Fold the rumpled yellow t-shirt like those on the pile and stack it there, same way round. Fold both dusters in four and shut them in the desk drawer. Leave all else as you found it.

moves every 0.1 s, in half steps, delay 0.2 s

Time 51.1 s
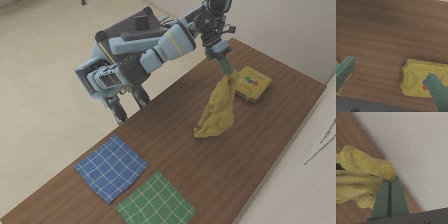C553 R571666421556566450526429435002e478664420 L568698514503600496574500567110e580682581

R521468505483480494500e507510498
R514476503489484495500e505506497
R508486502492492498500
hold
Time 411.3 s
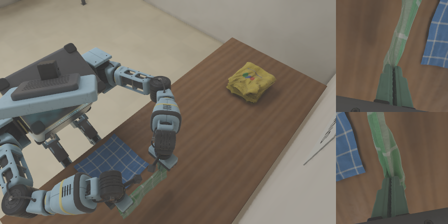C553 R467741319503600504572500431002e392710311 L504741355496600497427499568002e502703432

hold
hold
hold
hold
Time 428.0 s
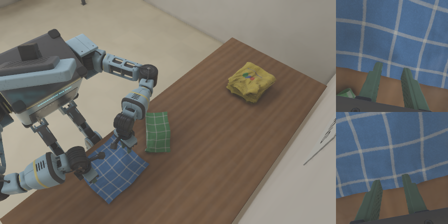C553 R425777357504600504573500432032e351730330 L462776396497600496427500568030e486723472

R500518498 L502516499
R500510498 L500508500
R500504500 L500504500
hold
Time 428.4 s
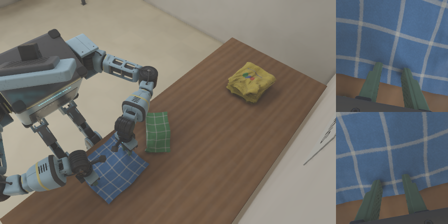C553 R425782357504600503573500432032e350732331 L462781396497600496426500568030e486725472

L500500500
hold
R500502500 L500502500
R500504500 L500504500
R500506500 L500506500
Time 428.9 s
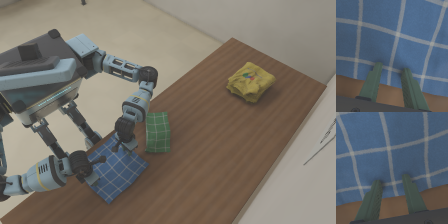C553 R425782357504600503573500432032e350732331 L462781396497600496427501568030e486725472

R500506500500500500491 L500506500500500500492
L500504500
R502502500 L500502500
R502504500 L500504500
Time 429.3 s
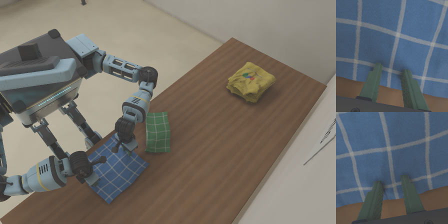C553 R425783357504600504573500432023e350733331 L462782396497600496427501568022e486726472

L500506500
R500506500
hold
L500508500
R500506500502500500490 L500508500502500500490
R500506500502500500490 L500506500502500500490
L500506500500500502490
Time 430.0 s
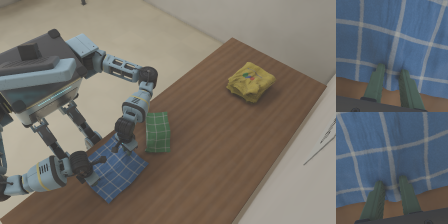C553 R425783357504600504573500432022e350733331 L462782396497600496426501568022e486726471

hold
R500506498500500500494 L500508500500500500496
hold
L500506500
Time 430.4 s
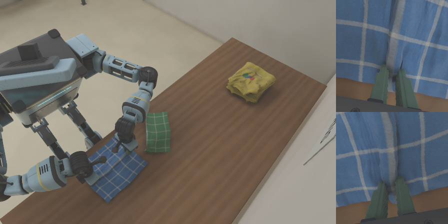C553 R425783357503600504573500432013e350733331 L462782395496600496426500568007e486726471

R500506500500500500505
R500508500500500500495 L500506500500500500495
R500506500
hold
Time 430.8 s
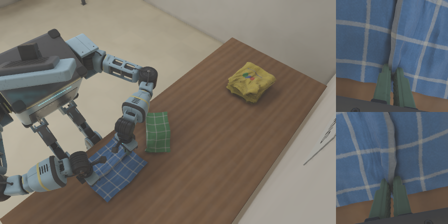C553 R425783357504600504574500432007e350733331 L462782395497600496426501568002e486726471

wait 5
R500498500500502500500 L500498500501502502500
R500486500 L500486500
R500470500 L500470500
R500458502500502500500 L498460500500502500500
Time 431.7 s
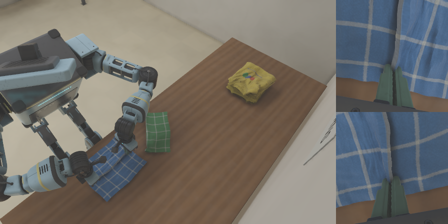C553 R425783357504600504573500432002e350732331 L462782395496600496427500568002e486726471

R500456502 L498458500
R502456500 L500456500
R500456500 L500456500
R500456500 L500456500
